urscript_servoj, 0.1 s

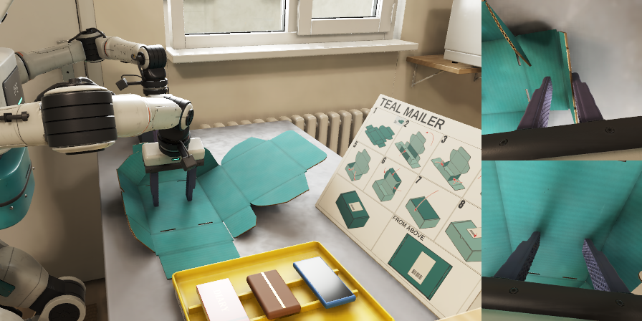R joints 106 40 -113 103 -67 57 -37, 453 -91 18, 0 37 -93, -100 -1 0, 70. L joints 100 33 -95 99 -79 85 -114, 458 108 60, 0 -8 -100, -1 100 -8, 32. Torso joints 226. Base. Camera 317 -999 500, 30 87 -39, 95 -32 0
servoj([1.8560, 0.7027, -1.9801, 1.8064, -1.1711, 0.9915, -0.6451]) # right
rq_move(116) # right
servoj([1.7502, 0.5747, -1.6559, 1.7251, -1.3865, 1.4893, -1.9850]) # left
rq_move(191) # left
set_torso([0.226])
set_base([0.000, 0.000, 0.0000])

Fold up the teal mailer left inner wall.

servoj([1.8396, 0.6973, -1.9891, 1.8049, -1.1827, 0.9726, -0.6439]) # right
servoj([1.7642, 0.5269, -1.6812, 1.7047, -1.4063, 1.5304, -1.9605]) # left
rq_move(192) # left
set_base([0.000, 0.000, -0.0001])
